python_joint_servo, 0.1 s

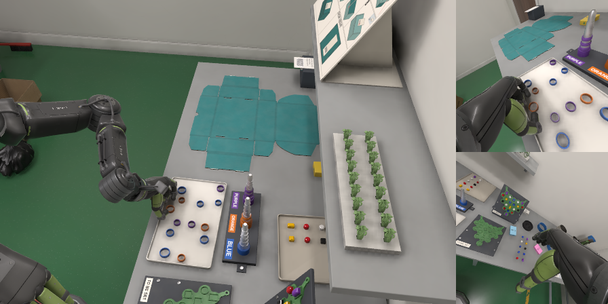R joints 120 36 -81 109 -94 96 -108, 445 -102 334, 0 0 -100, 100 0 0, 96, tips 15 -12 123, 21 106 124, 4 106 125, -13 107 122, -28 104 102. L joints 46 57 -60 121 31 -115 144, 431 348 11, 31 0 -95, 1 -100 0, 22, tips 16 -21 107, 17 -73 107, 7 -43 74, -9 -41 66, -22 -39 59. Torso joints 347. Base. Camera 787 -288 913, -21 69 -69, 95 30 1
right.servo_j([2.093, 0.629, -1.419, 1.903, -1.640, 1.679, -1.878])
right.gripper.move(0.096)
right.move_thumb(0.015, -0.012, 0.123)
right.move_index(0.021, 0.106, 0.124)
right.move_middle(0.004, 0.106, 0.125)
right.move_ring(-0.013, 0.107, 0.122)
right.move_little(-0.028, 0.104, 0.102)
left.servo_j([0.804, 1.000, -1.053, 2.108, 0.533, -2.004, 2.520])
left.gripper.move(0.022)
left.move_thumb(0.016, -0.021, 0.107)
left.move_index(0.017, -0.073, 0.107)
left.move_middle(0.007, -0.043, 0.074)
left.move_ring(-0.009, -0.041, 0.066)
left.move_little(-0.022, -0.039, 0.059)
torso.move(0.347)
base.move(0.000, 0.000, 0.000)

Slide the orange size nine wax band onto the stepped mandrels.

left.servo_j([0.798, 0.997, -1.057, 2.103, 0.526, -1.999, 2.523])
left.gripper.move(0.017)
left.move_thumb(0.017, -0.026, 0.107)
left.move_index(0.017, -0.068, 0.108)
left.move_little(-0.021, -0.039, 0.059)
